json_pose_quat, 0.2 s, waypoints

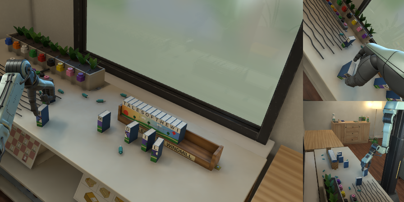R 415 194 850, 3 -8 -100, 93 36 0, 47, tips 19 11 149, 19 101 150, 8 52 89, -13 48 80. Base. Camera -246 -746 1591, 73 44 -52, 57 -81 12
{"arm": {"position": [0.415, 0.194, 0.850], "rotation": [0.037, 0.563, 0.825, -0.026], "gripper": 0.047, "thumb": [0.019, 0.011, 0.149], "index": [0.019, 0.101, 0.150], "middle": [0.008, 0.052, 0.089], "ring": [-0.013, 0.048, 0.080]}, "base": [0.000, 0.000, 0.000]}

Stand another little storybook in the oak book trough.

{"arm": {"position": [0.415, 0.195, 0.842], "rotation": [0.038, 0.563, 0.825, -0.024], "gripper": 0.033, "thumb": [0.019, 0.021, 0.149], "index": [0.019, 0.093, 0.150], "ring": [-0.013, 0.048, 0.079]}}
